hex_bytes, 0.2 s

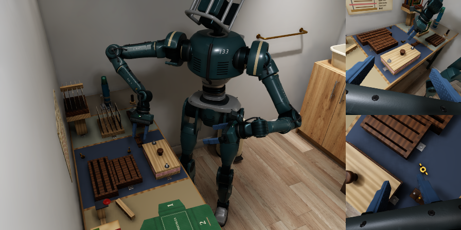R -179 875 1139, -16 90 -41, -94 -1 34, 52. L 157 716 942, -82 42 38, 44 6 89, 110. Base. Camera 980, 0 55 84, 100 1 0

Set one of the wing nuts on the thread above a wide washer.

81198B94F7FF7BF7F2860800800800800800800000800800800
